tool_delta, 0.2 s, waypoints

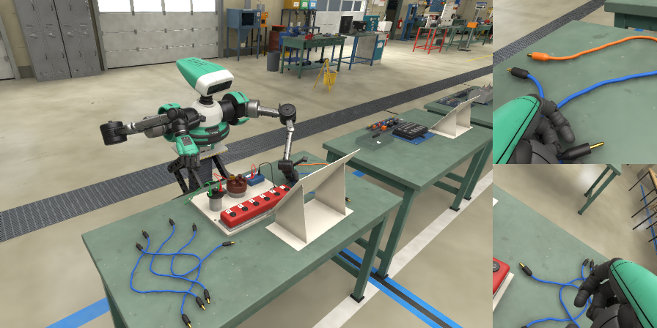R -192 627 1085, -1 100 1, 52 1 -85, 10, tips 17 29 106, 18 64 108, 7 44 74, -10 40 66, -22 39 59. L 327 917 1475, 49 87 2, 6 -1 -100, 11, tips 17 -29 106, 17 -65 108, 6 -44 74, -10 -40 66, -21 -39 60. Base. Camera 917, 2 48 88, 100 -4 0

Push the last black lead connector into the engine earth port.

R500500500500500500499t500501501i499501499m500500500r500500500l500500500 L499500501500500500496t500496500i500504500m500500500r500500500l500500499 B500500500
